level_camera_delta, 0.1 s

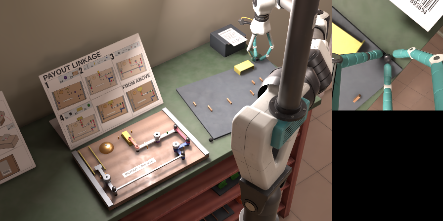R 337 1374 1728, 0 100 0, 77 0 64, 22, tips 0 -17 200, 15 9 200, -15 9 200. Base. Camera 1395, -3 70 72, 100 4 0

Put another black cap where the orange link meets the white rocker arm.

R500500500500500500493t500504500i496497500m504497500 B500500500
